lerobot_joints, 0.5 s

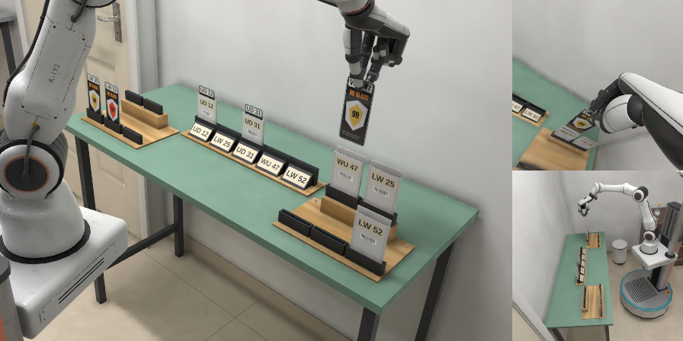R joints 55 17 78 13 60 -63, 534 -486 365, 9 -3 -100, 93 -34 10, 0, tips 22 58 176, 36 73 178, 11 74 177, -14 57 87, -29 54 77. Torso joints 492. Base. Camera -580 -690 770, 81 32 -50, 39 -92 5
{"j1.pos": 54.9, "j2.pos": 16.7, "j3.pos": 78.4, "j4.pos": 13.4, "j5.pos": 60.5, "j6.pos": -62.6, "grip.pos": 0, "thumb_x.pos": 21.5, "thumb_y.pos": 57.9, "thumb_z.pos": 176.1, "index_x.pos": 36.3, "index_y.pos": 73.0, "index_z.pos": 177.7, "middle_x.pos": 11.0, "middle_y.pos": 73.8, "middle_z.pos": 177.3, "ring_x.pos": -13.7, "ring_y.pos": 56.9, "ring_z.pos": 86.7, "little_x.pos": -29.0, "little_y.pos": 53.7, "little_z.pos": 77.2, "t1.pos": 491.6, "forward.pos": 0.0, "left.pos": 0.0, "turn_left.pos": 0.0}

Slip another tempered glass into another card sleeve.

{"j1.pos": 54.8, "j2.pos": 16.3, "j3.pos": 81.1, "j4.pos": 14.7, "j5.pos": 57.8, "j6.pos": -63.2, "grip.pos": 0, "thumb_x.pos": 25.9, "thumb_y.pos": 96.1, "thumb_z.pos": 158.1, "index_x.pos": 29.1, "index_y.pos": 54.3, "index_z.pos": 169.0, "middle_x.pos": 6.8, "middle_y.pos": 54.6, "middle_z.pos": 166.3, "ring_x.pos": -14.0, "ring_y.pos": 57.2, "ring_z.pos": 86.7, "little_x.pos": -28.1, "little_y.pos": 53.6, "little_z.pos": 76.9, "t1.pos": 491.6, "forward.pos": 0.0, "left.pos": -0.1, "turn_left.pos": 0.0}
